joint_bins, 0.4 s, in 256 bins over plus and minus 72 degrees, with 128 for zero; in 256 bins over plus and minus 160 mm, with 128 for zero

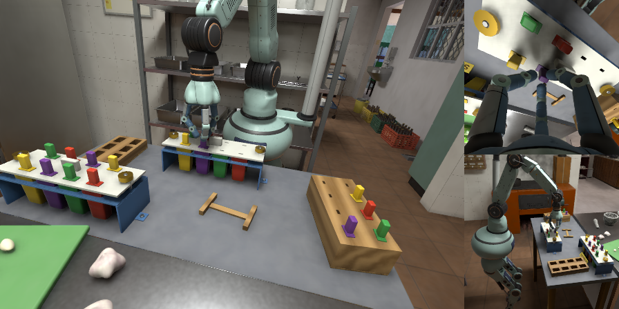R joints 11 12 116 4 44 -110, 398 -73 136, 1 3 -100, -9 100 3, 19, tips 0 -17 145, 15 9 146, -16 9 146. Torso joints 280. Base. Camera 947 177 383, -86 -24 -45, -31 95 8

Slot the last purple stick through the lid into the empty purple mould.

117 126 121 125 137 157 49 128 125 129 130 130 129 126 129 128 128 128 128 128
